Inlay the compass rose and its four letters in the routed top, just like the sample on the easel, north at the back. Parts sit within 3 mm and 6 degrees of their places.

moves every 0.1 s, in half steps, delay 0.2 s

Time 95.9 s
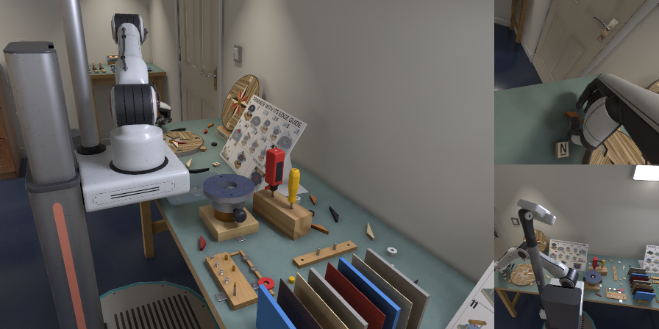C524 R394647685504600508549491587012t524543655i525590657m509562605r486557593l470556585e404521572

hold
hold
Rt500505500i500495500
hold
Ri500495500
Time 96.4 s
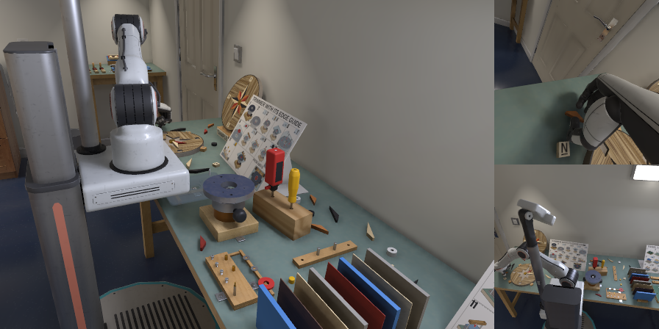C524 R394648685504600508549491587011t524543655i525590657m509562605r486557593l470556585e404521572

Rt500503500i500495500
Ri500495500
Rt501503500i501494500
Rt500503500i501494500
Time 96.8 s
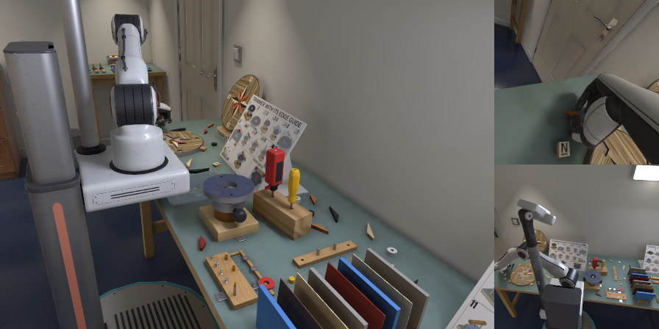C524 R394648685504600508549491587003t524549655i525584657m509562605r486557593l470556585e404521572

Rt500504500i500498500
Rt500501499i500498498m500500499r500500499l501500499
Rm500500497r500501497l501500497
Rm500500496r500501496
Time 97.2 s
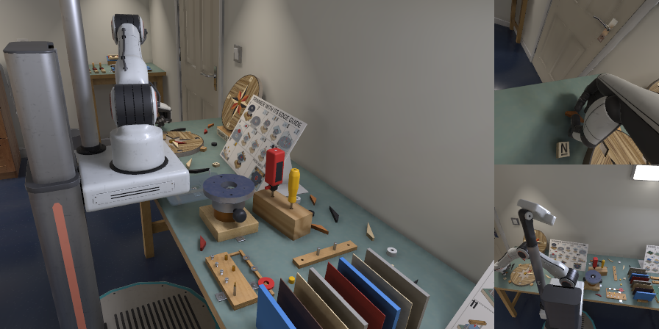C524 R394648685504600509549491587000t524550656i526581658m509562605r486557593l470556585e404521572

Rm500500496l500500497
hold
hold
R502492499
R502482499m500500499r500500499l500501499
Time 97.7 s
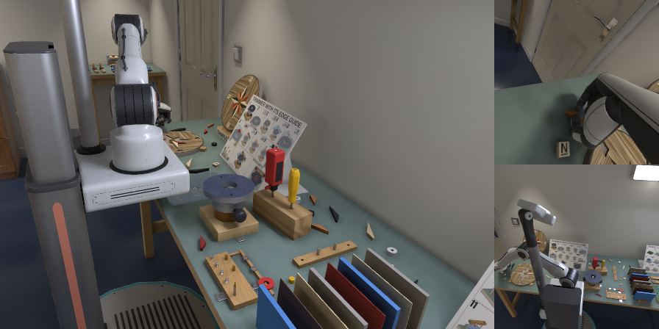C524 R394648685504600508549491587000t524550655i526580657m509562601r486558589l470556581e404521572

R507468493
R515462482
R528462466
R541466447498498501500
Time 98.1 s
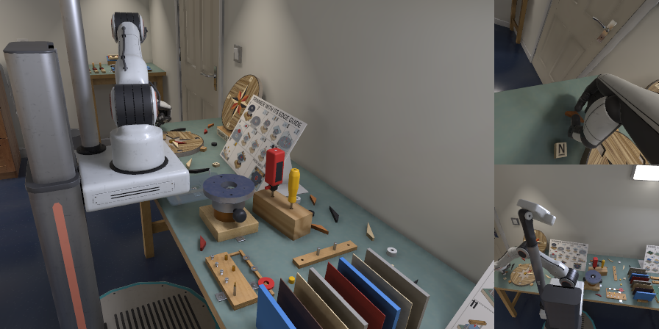C524 R395645685504600509549490587000t524550655i526580657m509562600r486558589l469557580e404519571

R557476428t501502499i500498500
R569488417498496501500
R575498411
R575500408497496500500
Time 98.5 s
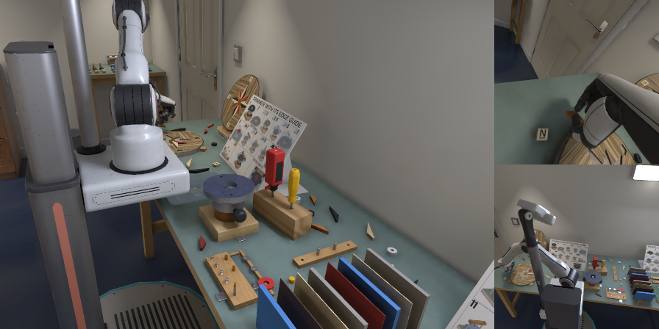C524 R403638674504600509548490587000t524550655i526580657m509562599r486558588l469557580e409507563

R576500406
R570500412497498500500
R563502422497498500500
R555502435497498500500
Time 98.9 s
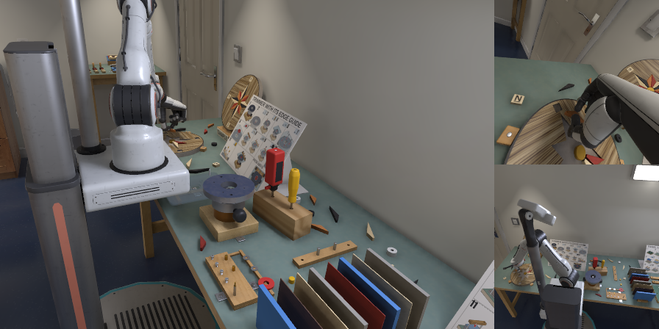C524 R419637655503600509546491589000t525550655i526580657m509562599r486558588l469557580e417496553

R544506447
R531510461
R520514476
R511512488500498500500
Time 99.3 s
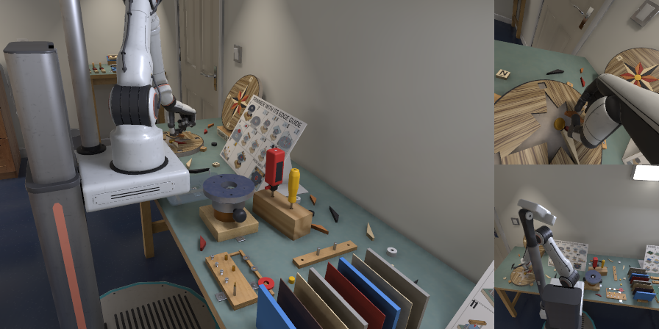C524 R431638641503600508544491589000t525550655i526580657m509562599r486558588l469557580e423491547

hold
hold
hold
R499500498
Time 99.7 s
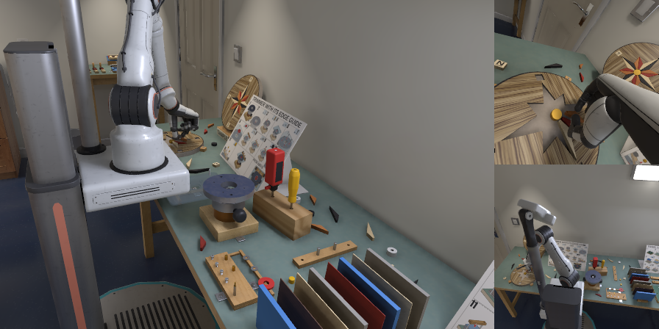C524 R434640638503600508543492590000t525550655i526580657m509562599r486558588l469557580e424491547

R499502498502502496500
R499504498
R499506496502500499500
R499506496
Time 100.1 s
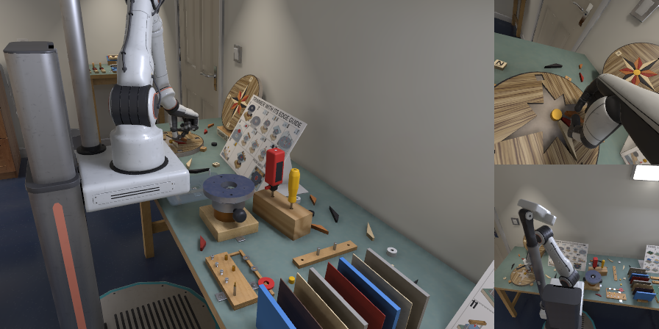C524 R434641638504600508544491589000t525550655i526580657m509562599r486558588l469557580e424491547

R498504494
R495500493
R497498492
R499500496
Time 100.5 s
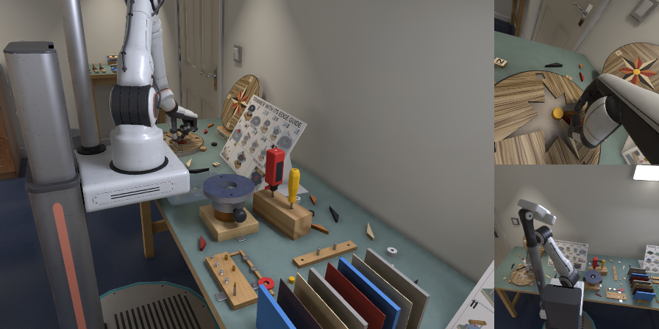C524 R433642637505599509544490589000t525550655i526580657m509562599r486558588l469557580e424492548

R500504497
R500506497
R500504497
R502502499
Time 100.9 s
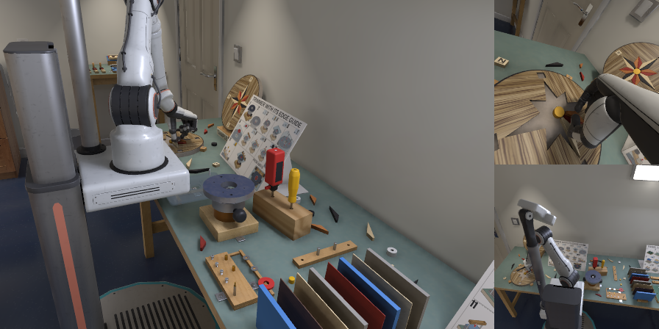C524 R433642637505599509544490589000t525550655i526580657m509562599r486558588l469557580e423492548

hold
hold
R500498497
hold
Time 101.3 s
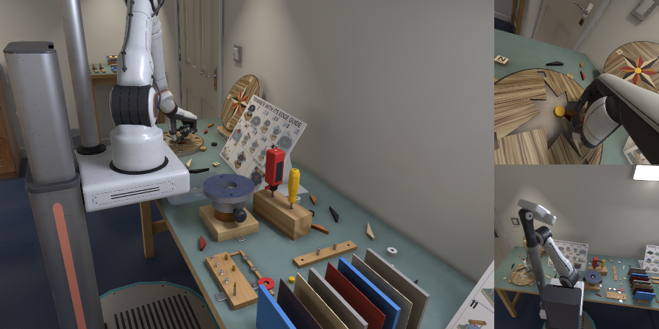C524 R433643637505599509544490589000t525550655i526580657m509562599r486558588l469557580e423493549

Rt500501499i500499499
Rt499500500i500499500
Rt500499500i500501500
Rt500498500i500502500
Rt500496500i499505500m500500501r500500501l500500501
Rt500492500i499510499m500500503r500500503l500500502
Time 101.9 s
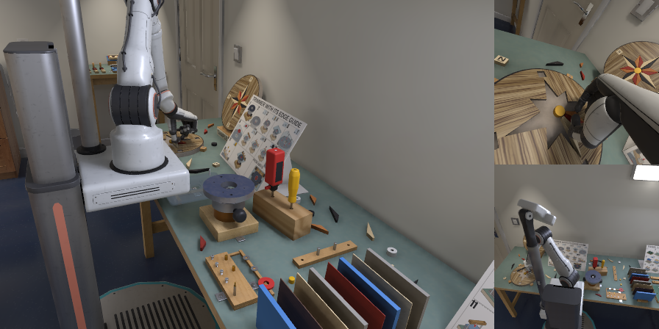C524 R433643637505599509544490589001t524549654i526580657m509562599r486558588l469557580e423493549

R500496497t500493500i499510499m500500503l501499503
R500490497t500496500m500500503r500500503l501499503
R505482494m500500503r500499502
R514474488502504499500r500500502l500500502
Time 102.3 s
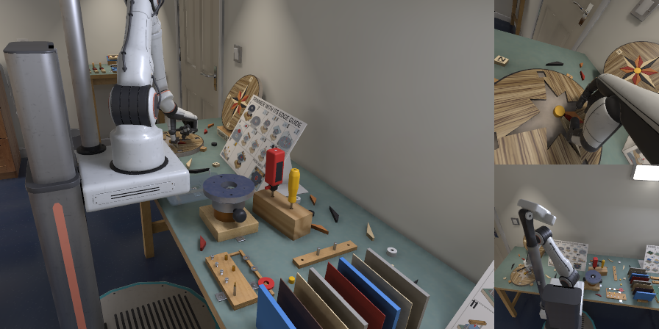C524 R433643637505599509544490589014t524542654i525591656m509562602r486558591l470556582e423492549

R527468479500508500500
R543462467500512500500m500500501
R558456454499518498500
R567450446497520500500
